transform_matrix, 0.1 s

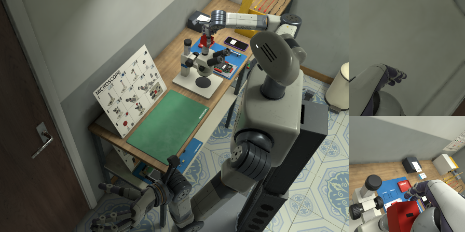R 357 -578 1135, 0 1 -100, 36 -93 -1, 77, tips 15 1 124, 24 93 125, 6 93 125, -10 40 66, -22 40 58. L 415 523 1480, 95 27 17, 31 -88 -35, 96, tips 15 12 123, 21 -106 124, 4 -106 125, -13 -107 122, -28 -104 102. Base. Camera 187 784 2241, 14 -59 -79, -96 -27 4
right matrix: 0.933 0.359 -0.005 0.357 0.359 -0.933 0.005 -0.578 -0.002 -0.007 -1.000 1.135; gripper: 0.077; thumb: 0.015 0.001 0.124; index: 0.024 0.093 0.125; middle: 0.006 0.093 0.125; ring: -0.010 0.040 0.066; little: -0.022 0.040 0.058
left matrix: -0.061 0.315 0.947 0.415 -0.382 -0.884 0.269 0.523 0.922 -0.346 0.174 1.480; gripper: 0.096; thumb: 0.015 0.012 0.123; index: 0.021 -0.106 0.124; middle: 0.004 -0.106 0.125; ring: -0.013 -0.107 0.122; little: -0.028 -0.104 0.102
base: 0.000 0.000 0.000

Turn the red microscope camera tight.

right matrix: 0.632 0.775 0.003 0.357 0.775 -0.632 0.002 -0.579 0.003 0.001 -1.000 1.134; ring: -0.010 0.040 0.065
left matrix: -0.061 0.315 0.947 0.416 -0.382 -0.884 0.270 0.523 0.922 -0.346 0.174 1.480
